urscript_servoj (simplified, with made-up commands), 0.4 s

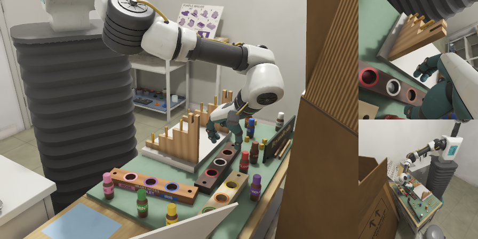R joints -8 63 73 103 -90 -137, 258 -519 99, 22 10 -97, -38 92 1, 52, tips 15 13 124, 24 80 126, 6 81 126, -10 40 66, -22 39 60. Torso joints 450. Base. Camera -182 -1104 513, 41 80 -43, 89 -45 0
servoj([-0.1380, 1.1018, 1.2807, 1.7924, -1.5784, -2.3964])
rq_move(116)
set_thumb([0.015, 0.013, 0.124])
set_index([0.024, 0.080, 0.126])
set_middle([0.006, 0.081, 0.126])
set_ring([-0.010, 0.040, 0.066])
set_little([-0.022, 0.039, 0.060])
set_torso([0.450])
set_base([0.000, 0.000, 0.0000])

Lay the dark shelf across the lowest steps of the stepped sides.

servoj([-0.0073, 0.9539, 1.1381, 1.5497, -1.7357, -2.6372])
set_little([-0.021, 0.039, 0.060])
set_base([0.000, 0.000, 0.0001])
